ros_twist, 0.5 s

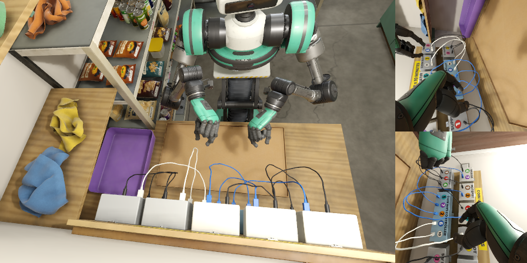R 511 -137 382, 71 -27 -65, 51 83 22, 16, tips 15 25 124, 15 69 125, 6 43 74, -10 40 66, -21 39 59. L 467 72 259, 67 22 -71, -34 94 -3, 16, tips 15 -25 124, 15 -69 125, 6 -44 74, -10 -40 66, -21 -39 59. Base. Camera 770 -41 1034, -40 -16 -90, -9 99 -14

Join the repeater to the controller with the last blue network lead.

finished: true
